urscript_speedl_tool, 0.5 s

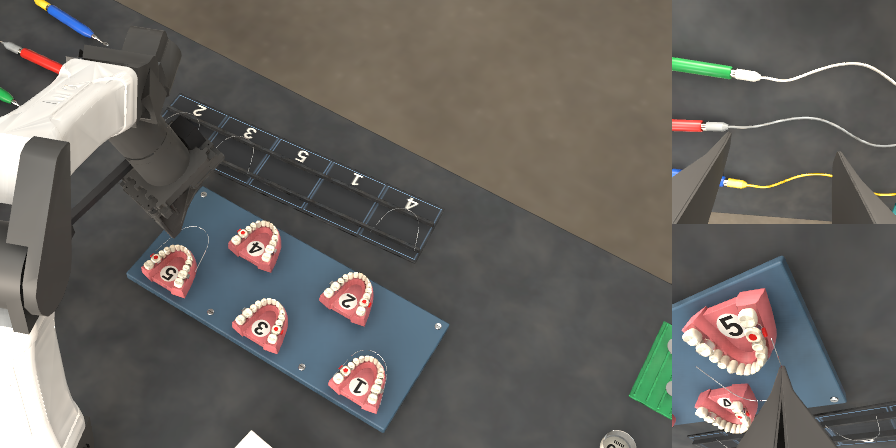R -157 887 552, 31 95 7, -69 17 71, 0. L -496 818 874, 0 100 -2, -79 1 61, 75. Camera 931, 3 84 54, 100 -4 0

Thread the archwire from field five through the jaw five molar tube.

speedl(in_tool([0.009, -0.007, -0.002, 0.03, 0.04, -0.01]), a=5) # right
rq_move(255) # right
speedl(in_tool([0.000, 0.000, 0.000, 0.00, 0.00, 0.00]), a=5) # left
rq_move(0) # left
